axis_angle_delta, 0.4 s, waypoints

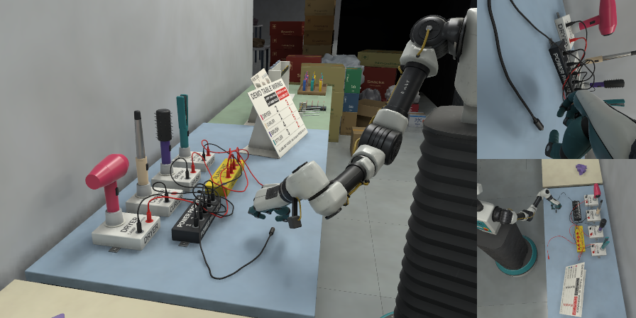R 427 -452 844, -54 -17 -82, 30 -95 0, 14, tips 17 26 106, 17 67 108, 7 43 75, -10 40 66, -21 39 59. Base. Camera 1300 19 1379, -78 -52 -34, -55 83 0

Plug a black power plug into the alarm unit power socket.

position: 0.0 0.2 -4.6; rotation: 0.19 -0.50 -0.84 1.4; gripper: 1.4; thumb: 0.0 0.0 0.0; index: 0.0 0.0 0.0; middle: 0.0 0.0 0.0; ring: 0.0 0.0 0.0; little: 0.0 0.0 0.0
base: 0.0 0.0 0.0
